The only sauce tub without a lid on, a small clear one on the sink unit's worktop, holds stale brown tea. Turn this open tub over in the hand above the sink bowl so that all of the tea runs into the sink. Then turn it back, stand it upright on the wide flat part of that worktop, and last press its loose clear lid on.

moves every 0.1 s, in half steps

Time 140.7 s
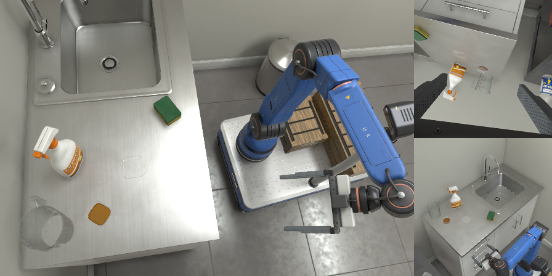C569 R571724288416553505504516401128

R501496502500500500482
R497498502497500500500
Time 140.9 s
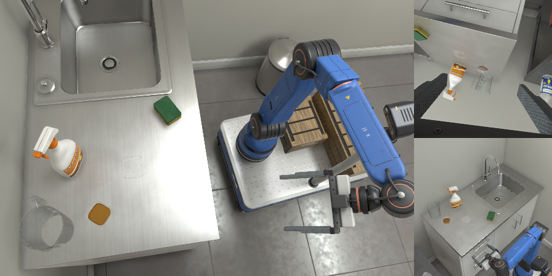C569 R571724288416553505504516401128

R491500502493502500500
R477504502486504501500
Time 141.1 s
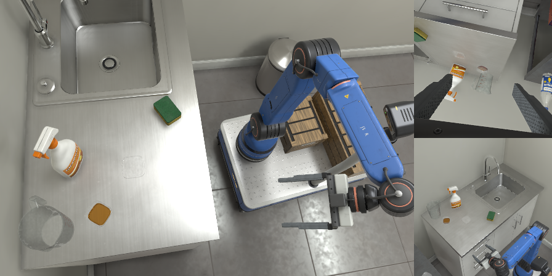C569 R569725288416553504503513401110

R461508502476506501500
R444514502464508499500
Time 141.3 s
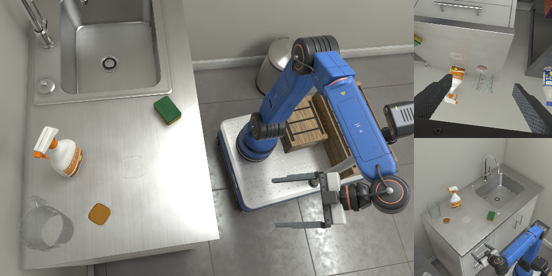C569 R564726288416554501500502400110

R428520501455510497500
R415522504446512495500
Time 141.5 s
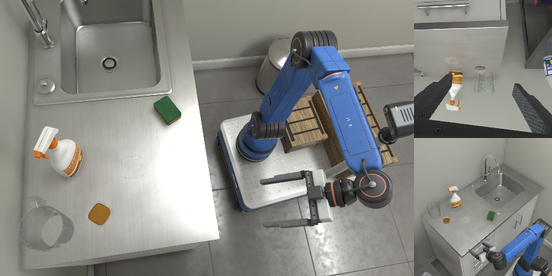C569 R556729288416554495496485401110

R405524504441514492500
R401526505439516489500
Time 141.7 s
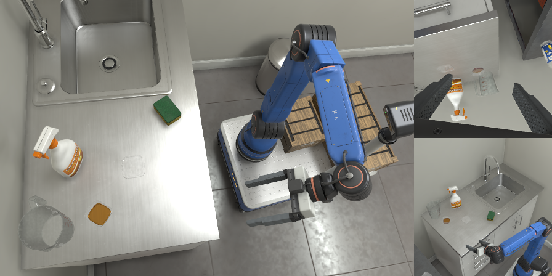C569 R545732289418555488489464408110

R401526505438516487500
R401526502439516486500
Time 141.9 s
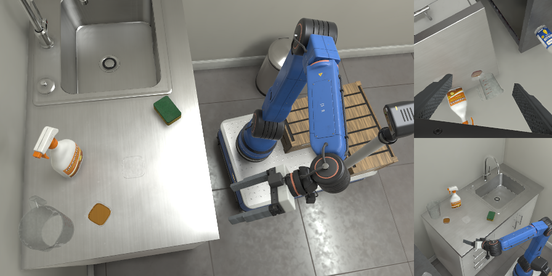C569 R534735289419556480481444419110

R401526502441516482500
R401528502442516479500
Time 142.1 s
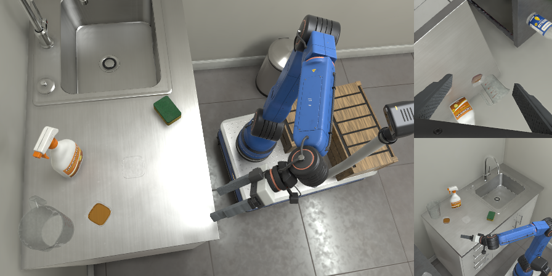C569 R523738289422557473472430434110

R401526505442516476500
R401528505444518475500
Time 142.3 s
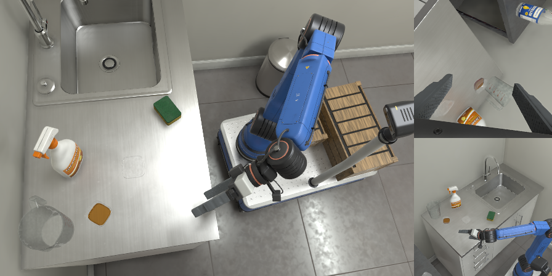C569 R512742290425557466462421452110

R402528504447518473500
R401528502449518469500
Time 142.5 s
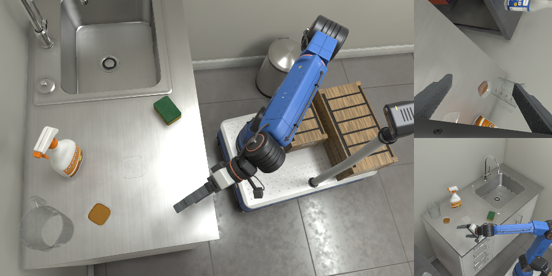C569 R502745290429558459450418471110

R400526503449518466500
R401526505451518465500
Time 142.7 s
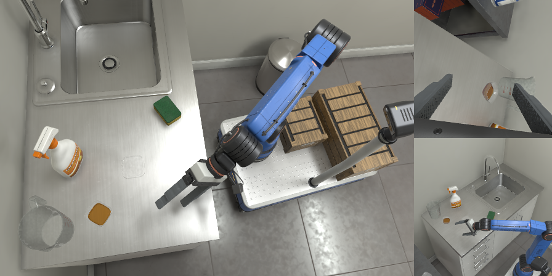C569 R491748291434559453438422490110

R404526505452520463500
R401526505454520462500
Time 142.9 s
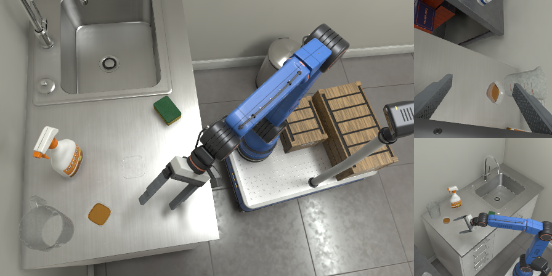C569 R480751291439559447427432508110

R401526505457520460500
R404526505460520457500
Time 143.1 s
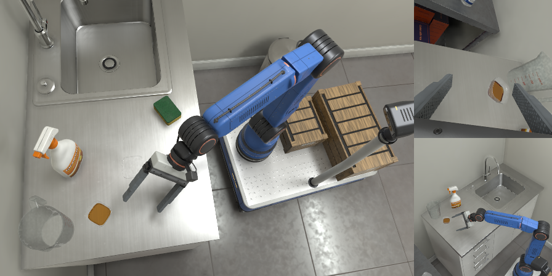C569 R469755292444559442419446523110

R405526504462520456500
R408524504465520457500
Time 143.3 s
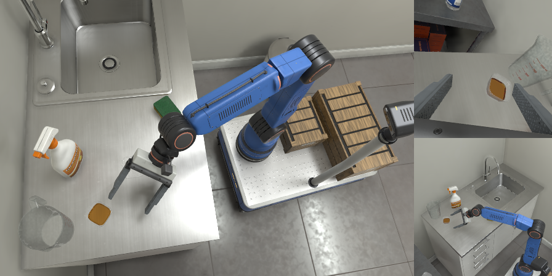C569 R462757292449560439414460533110

R415522504469518459500
R428518504475516464500
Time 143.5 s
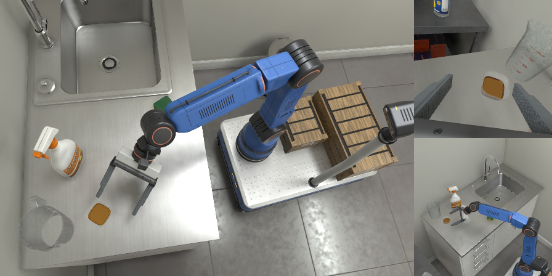C569 R450761293455560434412483544110

R442516503481512472500
R461508502487508480500
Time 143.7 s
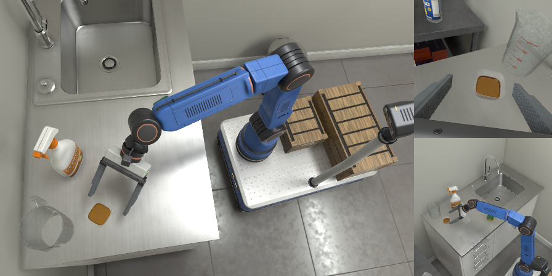C569 R444762293459560432412494548110

R476504501490506487500
R488500501495504494500
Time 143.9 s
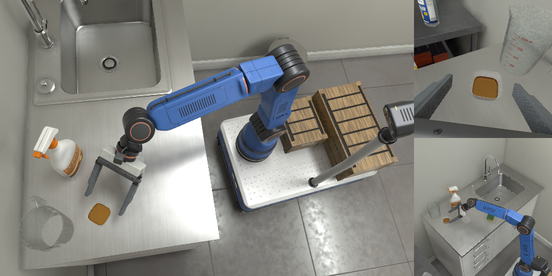C569 R442763294460560431413499549110

hold
hold
hold
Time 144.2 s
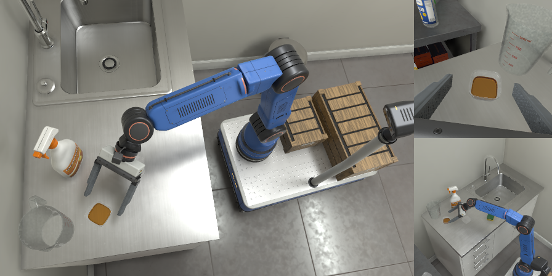C569 R442763294460560431413500550110

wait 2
R504494499
R504492499
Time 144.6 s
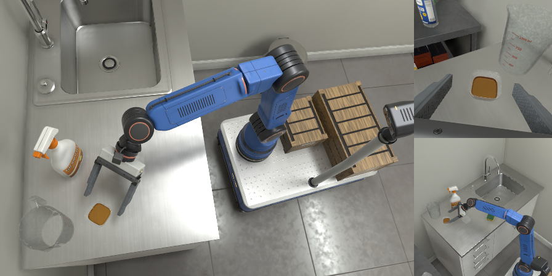C569 R442763294460560431413500550110

hold
R502496499
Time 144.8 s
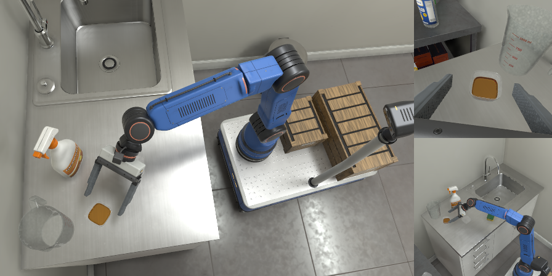C569 R442763293460560431413500550110

hold
R502496499500500500497
R499500496
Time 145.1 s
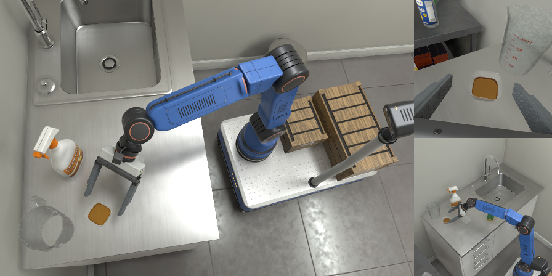C569 R442763293460560431413500550110

R494508492
R488520487500500500497
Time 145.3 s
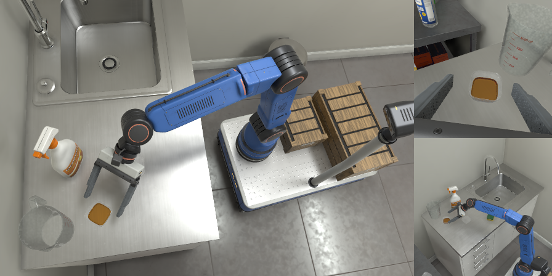C569 R441764292460560431413500550103

R481528482
R479534478500500500497
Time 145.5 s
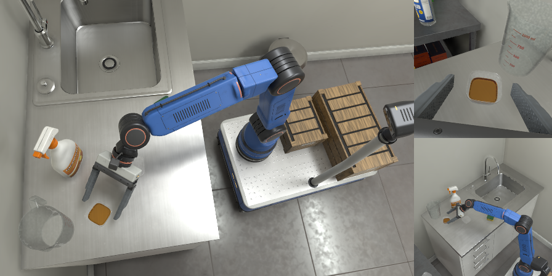C569 R438768290460560431413500550100

R480538477
R486532481501502502497
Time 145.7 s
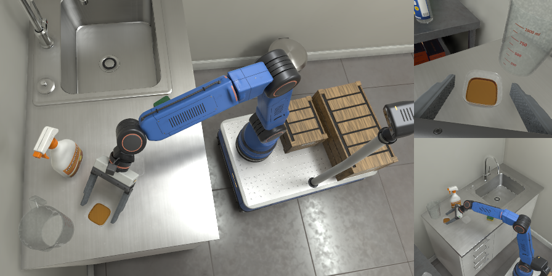C569 R436773288460560431414500550097

R492522486
R497514492498500501497
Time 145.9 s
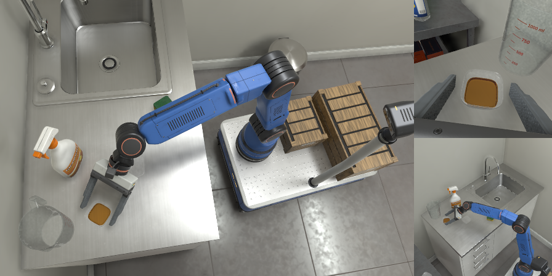C569 R435775287459560431414500551094

R499508496
R500500497500500500497
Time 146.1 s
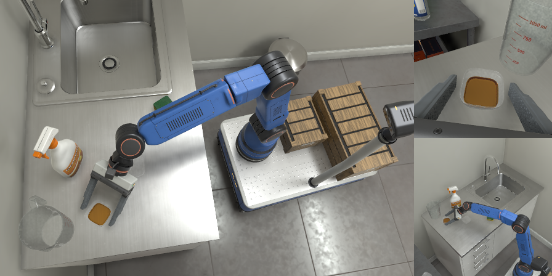C569 R435776286459560431414500551091

hold
R503496500500500500497
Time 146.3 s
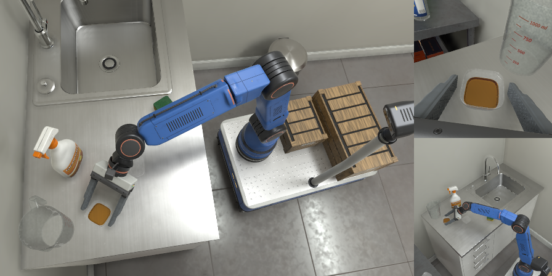C569 R435776286459560431414500551088

hold
R503496500500500500497
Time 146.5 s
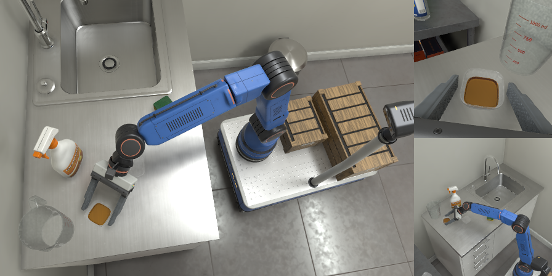C569 R435776286460560431414500551085

hold
R502496499500500500497
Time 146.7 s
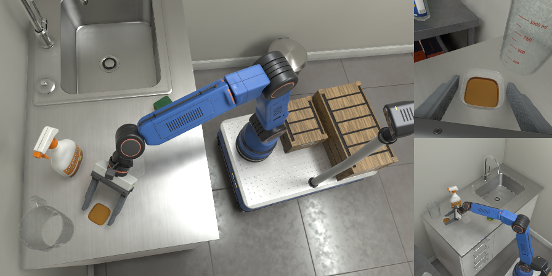C569 R435776286460560431414500551082

hold
R502496499500500500497
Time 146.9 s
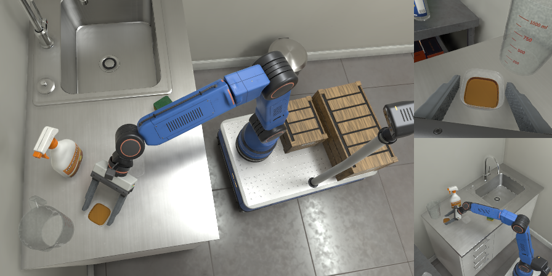C569 R435776286460560431414500551079

R503496500
R503496500500500500497
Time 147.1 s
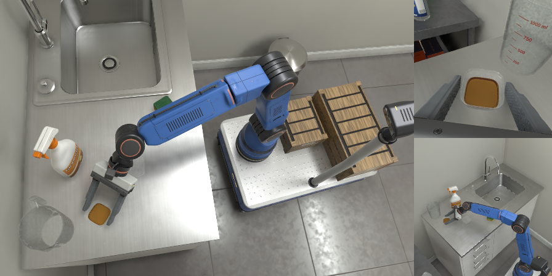C569 R435776286460560431414500551076

hold
R502496499501500502497
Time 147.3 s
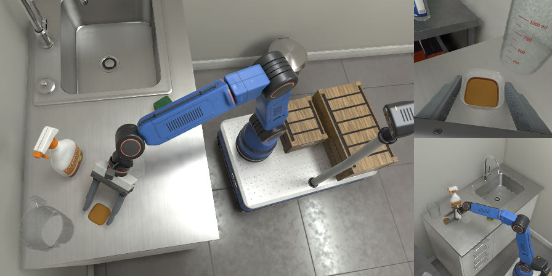C569 R435776286460560431414500551073

hold
R503496500500500500497
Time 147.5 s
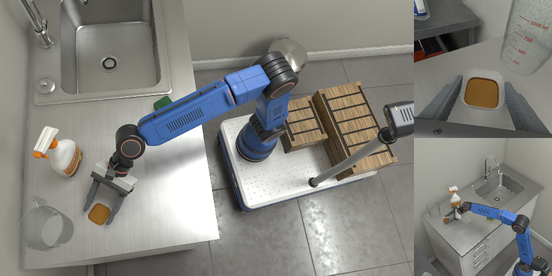C569 R435776286459560431414500551071

hold
R501496502500500500497
